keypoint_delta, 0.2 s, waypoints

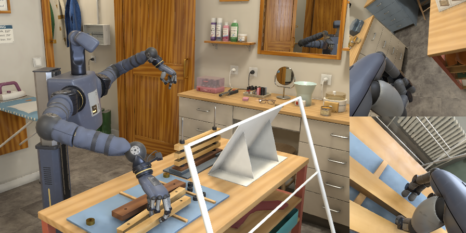R -57 647 1128, -8 99 -10, 77 0 -64, 34, tips 15 22 124, 24 71 125, 6 72 125, -10 40 66, -22 39 60. L -29 413 2176, 3 100 -1, -99 3 17, 0, tips 21 -44 80, 17 -47 124, 6 -44 74, -10 -40 66, -22 -39 60. Base. Camera 687, 0 26 97, 100 0 0

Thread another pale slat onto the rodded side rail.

R500502499t500501500i500500500m500499500r500500500l500501500 L500500500t500500500i499499500m500501501r500500500l500500500 B500500500
